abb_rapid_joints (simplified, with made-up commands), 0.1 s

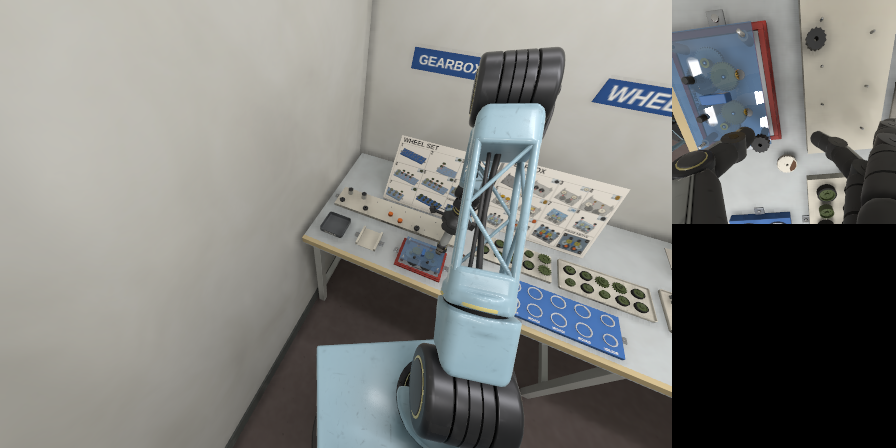R joints 14 48 -15 110 26 26 -10, 611 -270 52, -1 1 -100, 78 -62 -1, 75, tips 0 -51 176, 30 122 160, 0 47 178, -30 124 157. Torso joints 601. Base. Camera 16 199 931, 63 -3 -78, -5 -100 0
MoveAbsJ [14.3,48.1,-14.9,109.7,26.1,26.1,-9.8], v10, fine, tool0;
g_MoveTo 75.1;
Set_thumb [0.0,-51.5,175.8];
Set_index [30.3,121.7,159.7];
Set_middle [0.0,46.9,177.8];
Set_ring [-30.3,124.2,157.1];
Set_torso [600.5];
Set_base [0.0,0.0,0.0];

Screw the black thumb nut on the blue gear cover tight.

MoveAbsJ [13.5,49.4,-16.1,106.3,26.6,28.5,-9.5], v150, fine, tool0;
g_MoveTo 62.7;
Set_thumb [0.0,-49.0,175.8];
Set_index [30.3,125.2,156.2];
Set_middle [0.0,46.8,177.8];
Set_ring [-30.3,123.5,157.8];
Set_torso [599.3];
Set_base [0.3,0.0,0.0];
